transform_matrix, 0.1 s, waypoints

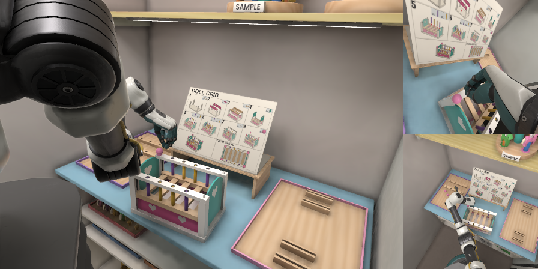R 511 -391 206, 0 0 -100, -24 -97 0, 0, tips 16 43 124, 24 52 126, 6 50 125, -10 41 61, -21 40 55. Base. Camera -291 -217 601, 85 -33 -40, -35 -94 3
matrix: 0.972 -0.236 -0.001 0.511 -0.236 -0.972 0.001 -0.391 -0.002 -0.001 -1.000 0.206; gripper: 0.000; thumb: 0.016 0.043 0.124; index: 0.024 0.052 0.126; middle: 0.006 0.050 0.125; ring: -0.010 0.041 0.061; little: -0.021 0.040 0.055
base: 0.000 0.000 0.000

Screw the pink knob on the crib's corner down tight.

matrix: 0.981 -0.194 -0.002 0.511 -0.194 -0.981 0.002 -0.391 -0.002 -0.002 -1.000 0.206; thumb: 0.015 0.038 0.124; index: 0.024 0.057 0.126; middle: 0.007 0.056 0.126; ring: -0.010 0.040 0.062
base: -0.001 0.000 0.000
